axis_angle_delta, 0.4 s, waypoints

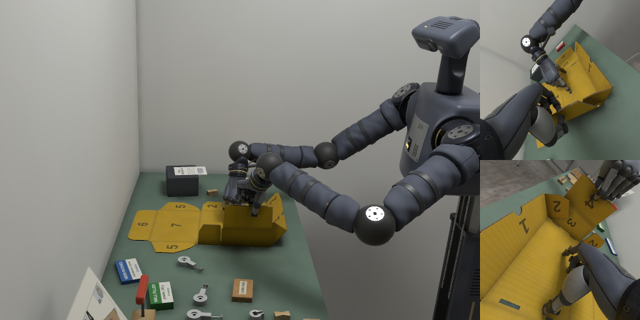R 611 -105 862, 3 1 -100, 5 100 1, 75, tips 15 -15 121, 15 106 123, 6 44 74, -10 40 66, -21 39 60. L 587 74 971, 19 -2 -98, -15 99 -5, 0, tips 18 -33 107, 20 -48 107, 6 -45 63, -10 -43 56, -22 -42 51. Base. Camera 678 1526 1678, -3 -94 -35, -100 2 4

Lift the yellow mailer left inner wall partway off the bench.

right position: -0.6 -0.3 -2.6; rotation: -0.23 0.92 0.33 1.6; gripper: 6.0; thumb: 0.4 0.8 0.2; index: 0.4 -1.4 0.3; middle: 0.0 0.0 0.0; ring: 0.0 0.0 0.0; little: 0.0 0.0 0.0
left position: 0.3 3.9 -1.6; rotation: -1.00 0.00 -0.01 2.4; thumb: 0.1 -0.3 -0.3; index: 0.2 0.8 -0.7; middle: 0.0 0.0 0.0; ring: 0.0 -0.1 0.0; little: 0.0 0.0 0.0
base: 0.0 0.0 0.0
